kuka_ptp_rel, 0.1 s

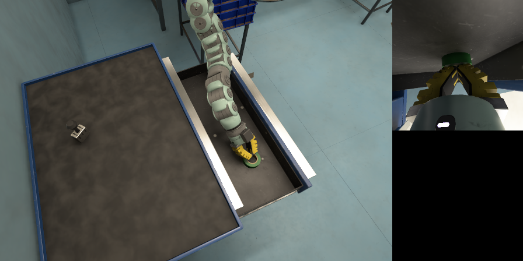R joints -56 5 -17 21 4 -23 -54, 266 479 37, -25 70 -67, -94 -33 0, 0. Torso joints 592. Camera 550 691 820, -17 -42 -89, -92 40 -2

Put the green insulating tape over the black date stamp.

PTP_REL {A1 -0.65, A2 0.09, A3 -0.14, A4 0.35, A5 -1.17, A6 -0.48, A7 0.82}
GRIP(43.0)
